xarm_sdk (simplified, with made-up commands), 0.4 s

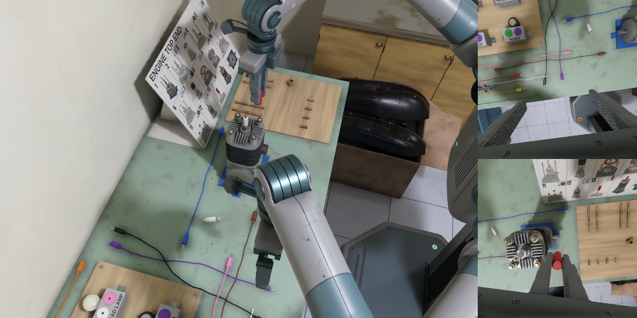R 646 -51 1072, 0 0 -100, -24 -97 0, 19. L 505 376 1100, 0 0 -100, 1 -100 0, 128. Base. Camera 466 737 1924, 16 -55 -82, -96 -29 0
right.set_servo_cartesian([646.5, -51.4, 1072.5, 179.8, 0.2, -13.9])
right.set_gripper_position(128)
left.set_servo_cartesian([504.8, 375.8, 1100.5, 179.9, -0.1, 0.4])
left.set_gripper_position(847)
base.move(0.0, 0.0, 0.0)

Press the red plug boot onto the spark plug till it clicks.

right.set_servo_cartesian([657.6, 24.4, 1111.6, 179.9, 0.2, -14.1])
right.set_gripper_position(124)
left.set_servo_cartesian([504.9, 376.0, 1100.3, 179.9, -0.1, 0.4])
